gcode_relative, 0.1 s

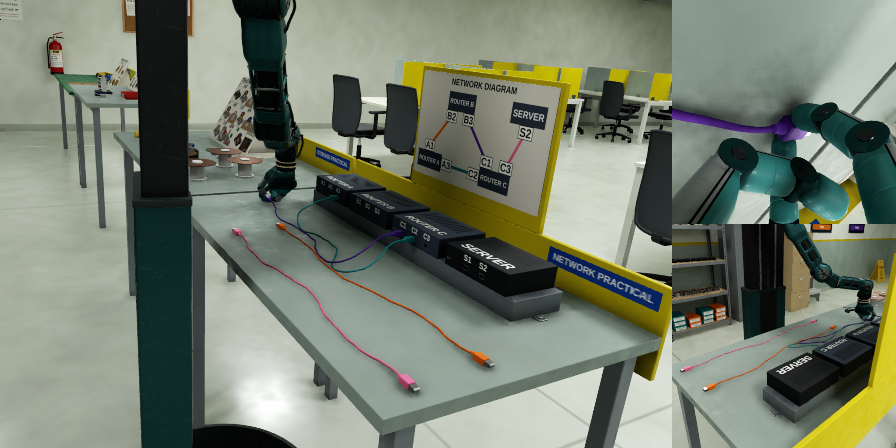R 224 512 872, -15 65 -74, -16 73 67, 24, tips 0 29 106, 14 8 155, -13 8 156. Base. Camera -152 -1222 1369, 31 90 -30, 95 -31 7

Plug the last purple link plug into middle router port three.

G91 G1 X1.4 Y-6.9 Z6.0 A0.0 B0.0 C-2.0 S9.1
